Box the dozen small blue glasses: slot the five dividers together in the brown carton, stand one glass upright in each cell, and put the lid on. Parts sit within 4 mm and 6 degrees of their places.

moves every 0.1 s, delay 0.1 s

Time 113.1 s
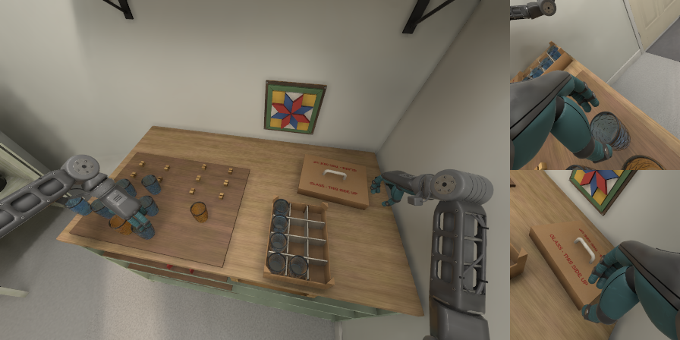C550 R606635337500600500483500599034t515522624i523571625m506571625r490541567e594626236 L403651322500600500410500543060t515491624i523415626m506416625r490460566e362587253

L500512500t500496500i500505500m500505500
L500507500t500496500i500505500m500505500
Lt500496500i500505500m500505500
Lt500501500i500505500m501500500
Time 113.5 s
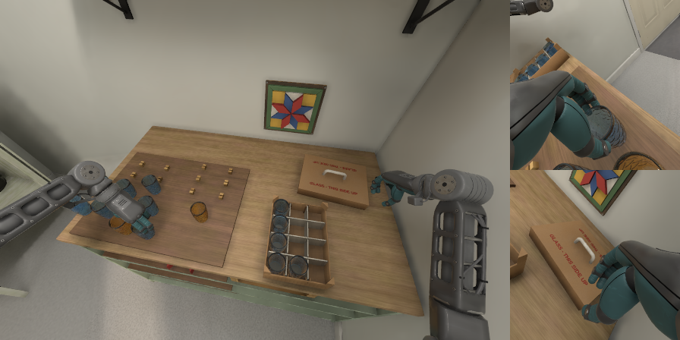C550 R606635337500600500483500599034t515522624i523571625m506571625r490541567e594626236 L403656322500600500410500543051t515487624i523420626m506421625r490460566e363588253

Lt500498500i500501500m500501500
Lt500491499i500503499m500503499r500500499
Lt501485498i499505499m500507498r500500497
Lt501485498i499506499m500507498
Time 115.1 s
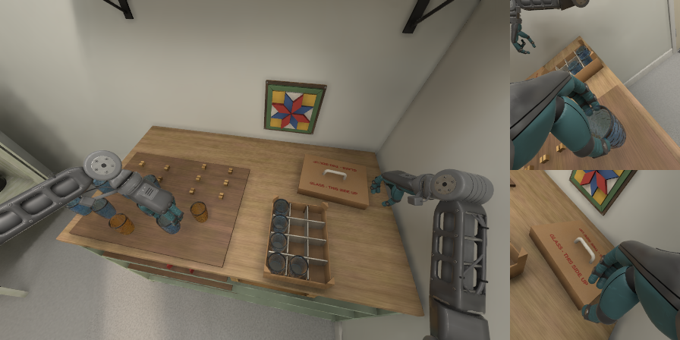C550 R605635337500600500483500599034t515522624i523571625m506571625r490541567e594626236 L440634318499600500402499518047t515485624i524423625m506423625r490458556e363586255

L561495494500484499500
L560496494500484499500
L561497493500484500500
L560498493500484500500
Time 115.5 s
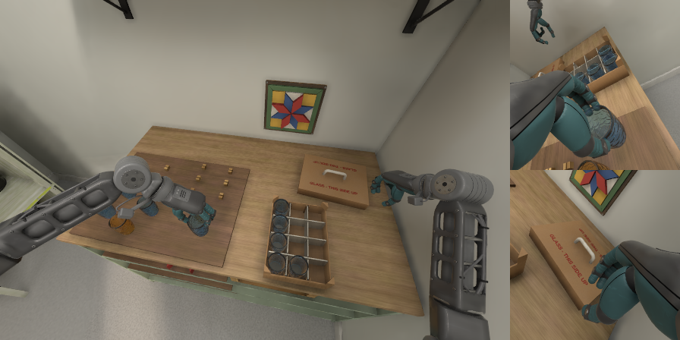C550 R605635337500600500483500599034t515522624i523571625m506571625r490541567e594626236 L464633316499600500400499497047t515485624i524423625m506423625r490457556e370594263

L561499493501484499500e529519526
L560499493501483499500e533518527
L560499493500483499500
L560499493500484500500
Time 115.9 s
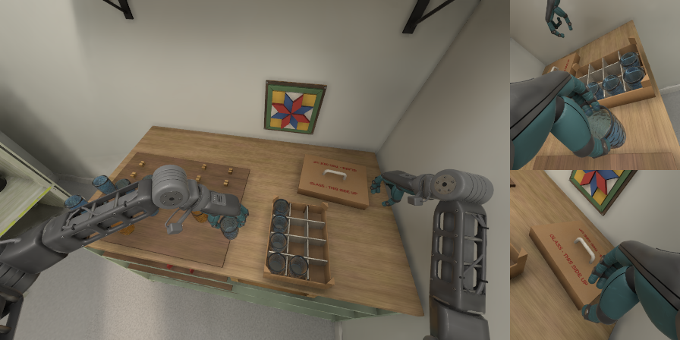C550 R605635337500600500483500599034t515522624i523571625m506571625r490541567e594626236 L485633314500600500403500477047t515485624i524423625m506423625r490457556e380600271

L560499494500484500500
L560499494501484500500
L560500494501484499500
L560499494501485499500
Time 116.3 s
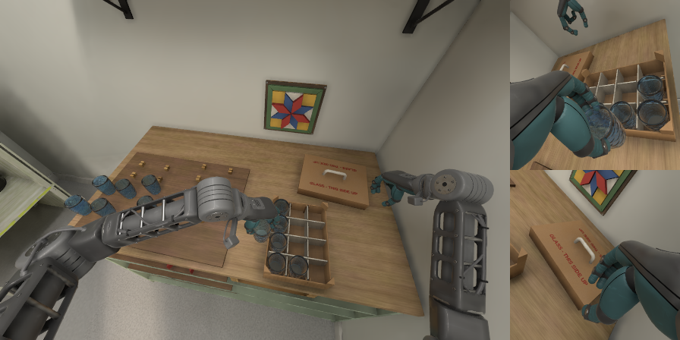C550 R605635337500600500483500599034t515522624i523571625m506571625r490541567e594626236 L513633311500600500411500454047t515485624i524423625m506423625r490457556e406610284

L560500493500487499500
L554501494500491500500
L543505495500495500500e542501506
L527506497
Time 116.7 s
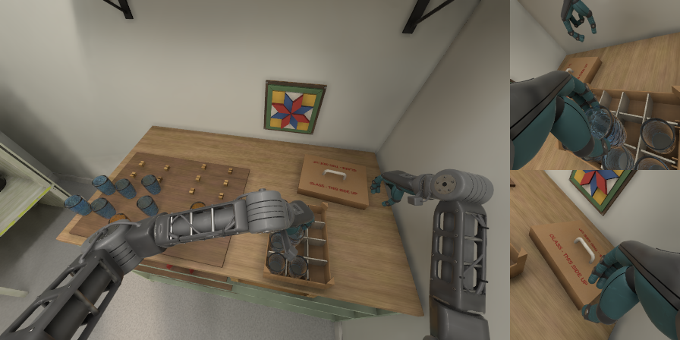C550 R606635337500600500483500599034t515522624i523571625m506571625r490541567e594626236 L534634308500600499419499442047t515485624i524423625m506423625r490457556e428612289

L512504499
hold
hold
hold
hold
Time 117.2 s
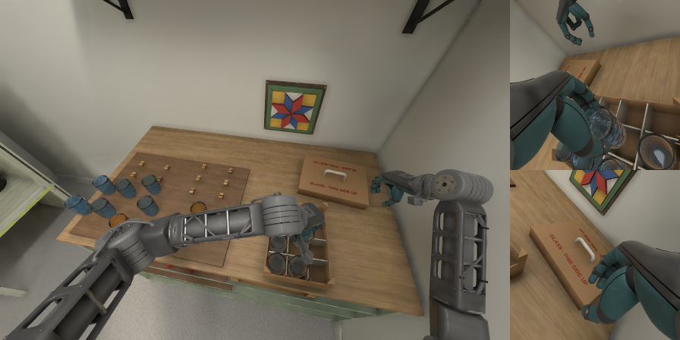C550 R606635337500600500483500599034t515522624i523571625m506571625r490541567e594626236 L538635308500600500419500442047t515485624i524423625m506423625r490457556e430612289

L500508499
L499517498
L499525498
L500527500
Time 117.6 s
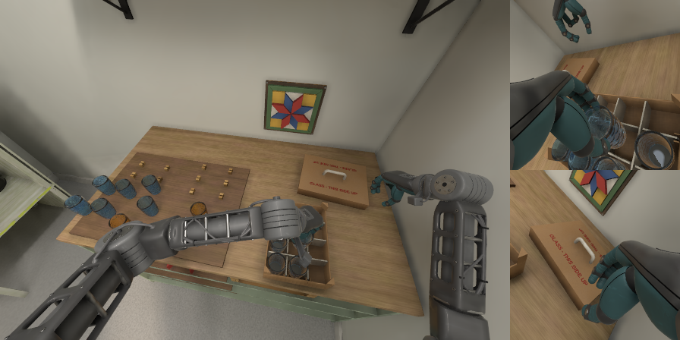C550 R605635337500600500483500599034t515522624i523571625m506571625r490541567e594626236 L537641308500600500419500442047t515485624i524423625m506423625r490457556e429615287

L500530501
L500530500
L500526500
L500523500
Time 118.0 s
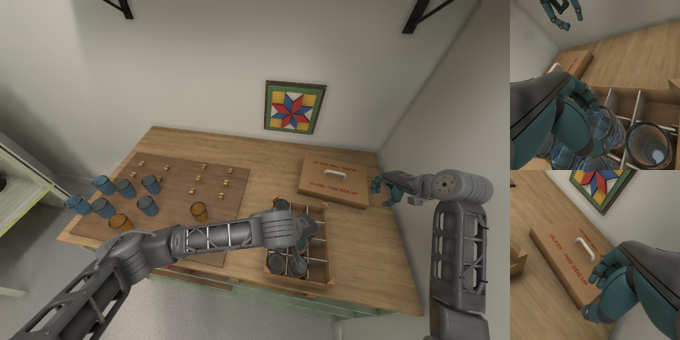C550 R605635337500600500483500599034t515522624i523571625m506571625r490541567e594626236 L537651308500600500419500442047t515485624i524423625m506423625r490457556e428618285

L500517500
L500513500
hold
hold
